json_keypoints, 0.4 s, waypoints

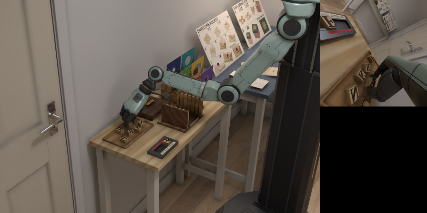R 487 -534 42, 11 -39 -91, 97 26 0, 14, tips 19 33 149, 20 80 151, 8 53 82, -13 49 73. Base. Camera 1650 863 1181, -60 -62 -50, -72 70 1
{"arm": {"points": [474.5, -486.6, 152.1, 470.9, -538.1, 42.4, 503.4, -529.3, 42.4], "thumb": [19.4, 33.3, 148.9], "index": [20.1, 79.5, 150.9], "middle": [8.3, 52.5, 82.1], "ring": [-13.1, 48.8, 73.4]}, "base": [0.0, 0.0, 0.000]}

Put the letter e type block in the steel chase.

{"arm": {"points": [475.1, -487.1, 170.4, 477.8, -536.7, 60.8, 497.1, -531.7, 60.8], "thumb": [20.2, 43.7, 147.1], "index": [21.3, 69.8, 148.8], "middle": [8.3, 52.5, 77.2], "ring": [-13.1, 49.8, 69.7]}}
